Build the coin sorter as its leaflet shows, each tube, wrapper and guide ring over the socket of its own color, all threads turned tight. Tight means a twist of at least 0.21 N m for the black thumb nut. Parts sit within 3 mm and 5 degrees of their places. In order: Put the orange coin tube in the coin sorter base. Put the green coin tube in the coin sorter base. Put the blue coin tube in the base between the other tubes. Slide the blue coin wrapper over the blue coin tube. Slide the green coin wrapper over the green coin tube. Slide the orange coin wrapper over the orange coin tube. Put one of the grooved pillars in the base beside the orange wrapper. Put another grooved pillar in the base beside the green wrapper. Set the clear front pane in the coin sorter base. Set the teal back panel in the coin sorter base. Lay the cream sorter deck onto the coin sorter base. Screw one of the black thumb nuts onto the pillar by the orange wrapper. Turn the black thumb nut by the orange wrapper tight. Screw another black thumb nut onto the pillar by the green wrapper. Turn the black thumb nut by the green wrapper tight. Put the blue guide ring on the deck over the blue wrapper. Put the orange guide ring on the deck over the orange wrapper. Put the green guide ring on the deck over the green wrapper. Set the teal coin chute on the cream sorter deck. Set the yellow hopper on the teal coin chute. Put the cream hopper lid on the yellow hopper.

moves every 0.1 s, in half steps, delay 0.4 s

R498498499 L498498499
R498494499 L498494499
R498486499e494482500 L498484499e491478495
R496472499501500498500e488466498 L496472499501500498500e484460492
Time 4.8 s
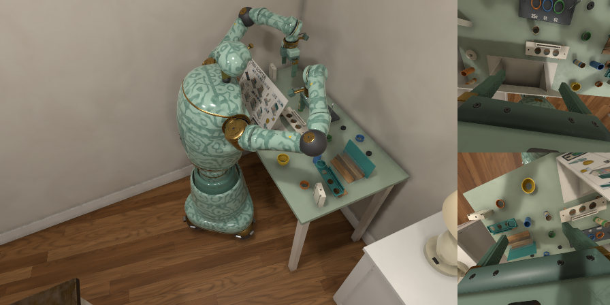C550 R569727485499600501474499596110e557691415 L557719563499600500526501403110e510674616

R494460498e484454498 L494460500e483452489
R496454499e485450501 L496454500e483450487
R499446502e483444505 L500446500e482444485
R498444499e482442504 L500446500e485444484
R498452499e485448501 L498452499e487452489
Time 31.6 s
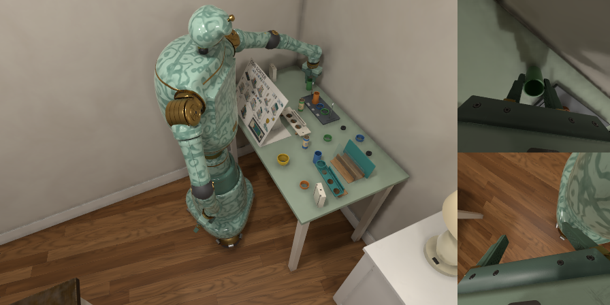C550 R434864433460591508550515585110e454744410 L602788621500600501571501430036e539701605

L500464498500498500500
L499442494500494500500
L495420487498492500500
L495408481498488500500
L499404471498486500500
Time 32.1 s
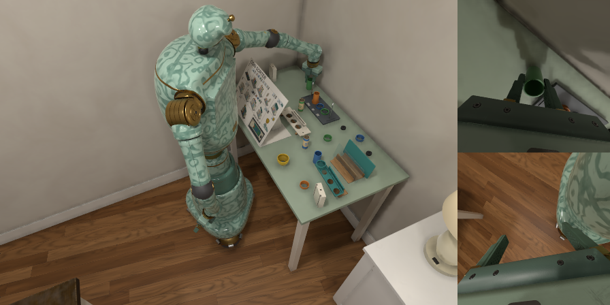C550 R434864433460591508550515585110e454744410 L602786621500600501571501430036e539700606

L503406462498486500500
L511414450500486500500
L520426438500486502500
L529452423499488502500e533488474
L535478412498488500500
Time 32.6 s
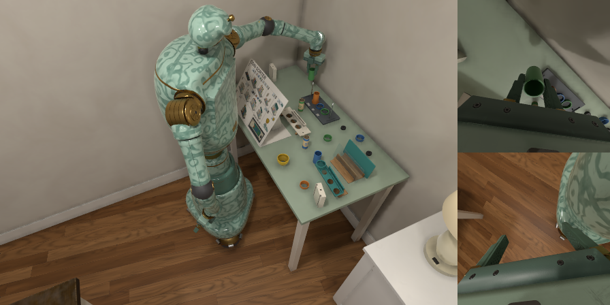C550 R434864433460591508550515585110e454744410 L602763615500600501578500437036e533689616

L534500408500486500500
L528518407500486500500
L522532409500488498500
L516540410500488498500
L511546413
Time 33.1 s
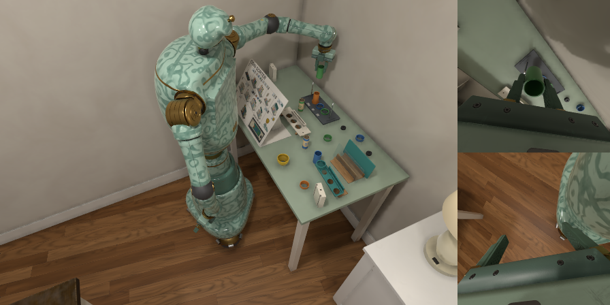C550 R433864433460591508550515585110e454744409 L609750596500600501585501448036e538684613

L505548417500496500500
L500542430
L498534447
L498518472498500499500
hold
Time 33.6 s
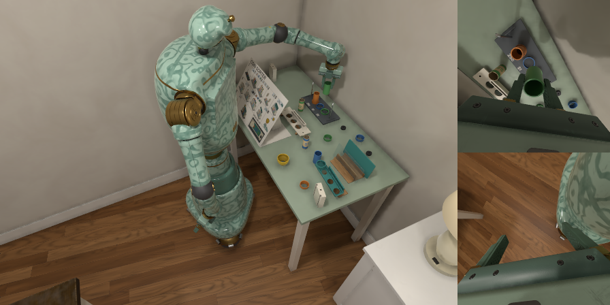C550 R434864433460591508550515585110e454744409 L614760571499600501590501456036e548690599

hold
hold
hold
L498520500
L499540502
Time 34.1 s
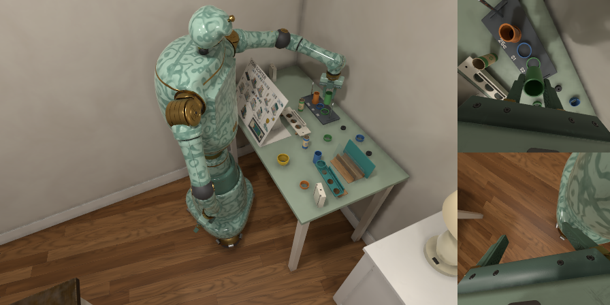C550 R434864433460591508550515585110e454744409 L614766562500600500590500457036e551694592

L499550502
L499548502
L498542500
L500536500
L500526500
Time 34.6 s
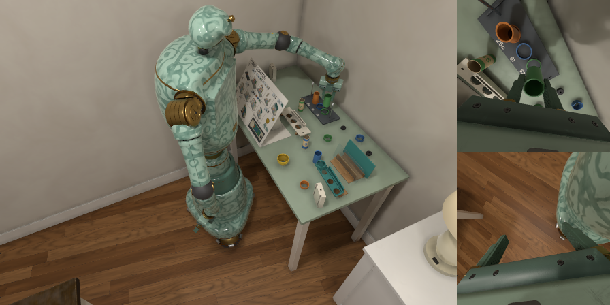C550 R434864433460591508550515585110e454744409 L613772562500600500590501457036e551696591

L500516500
L498510500
L498510500
L500510500
L500510500
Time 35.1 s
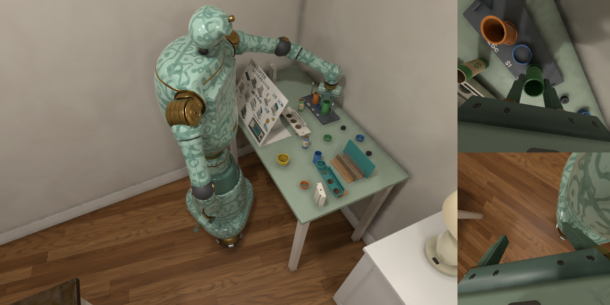C550 R434864433460591508550515585110e454744409 L613782562500600500590500457036e551701587

hold
L498502500
hold
hold
L498502500500500500510
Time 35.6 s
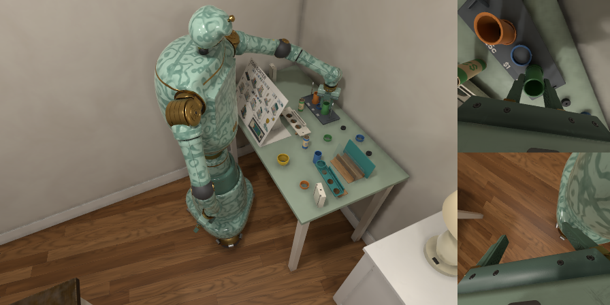C550 R434864433460591508550515585110e454744409 L613785562500600500590500457036e551703585

hold
hold
hold
hold
hold
